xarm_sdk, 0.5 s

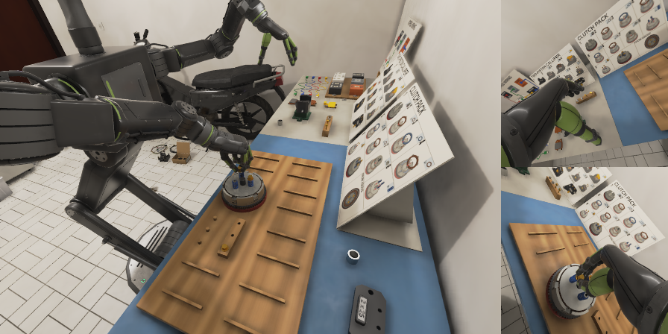R 442 -67 111, 11 5 -99, 88 46 12, 3, tips 14 35 124, 25 52 126, 7 54 126, -10 43 56, -22 41 51. L 495 292 317, 0 0 -100, -100 0 0, 96, tips 15 12 123, 21 -106 124, 4 -106 125, -13 -107 122, -28 -104 102. Base. Camera 624 -566 505, -23 77 -60, 97 24 -7
right.set_servo_cartesian([442.1, -67.0, 111.2, 173.1, 0.6, 117.7])
right.set_gripper_position(27)
right.move_thumb(14.2, 34.8, 123.8)
right.move_index(24.7, 52.4, 125.9)
right.move_middle(6.9, 53.5, 126.1)
right.move_ring(-9.9, 42.6, 55.7)
right.move_little(-22.1, 41.5, 51.0)
left.set_servo_cartesian([495.3, 292.4, 316.9, 179.9, 0.0, -90.0])
left.set_gripper_position(850)
left.move_thumb(15.1, 12.0, 123.1)
left.move_index(21.1, -105.7, 124.2)
left.move_middle(4.0, -106.2, 125.3)
left.move_ring(-12.5, -106.9, 121.5)
left.move_little(-28.1, -104.4, 102.2)
base.move(0.0, 0.0, 0.0)

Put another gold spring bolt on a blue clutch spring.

right.set_servo_cartesian([439.5, -65.6, 109.1, 173.4, 0.5, 117.7])
right.set_gripper_position(0)
right.move_thumb(16.8, 49.5, 119.0)
right.move_index(21.3, 42.0, 121.7)
right.move_middle(5.9, 44.9, 121.3)
right.move_ring(-10.0, 42.3, 56.2)
right.move_little(-21.6, 41.6, 51.3)
left.set_servo_cartesian([495.2, 292.4, 317.0, 179.9, 0.0, -90.0])
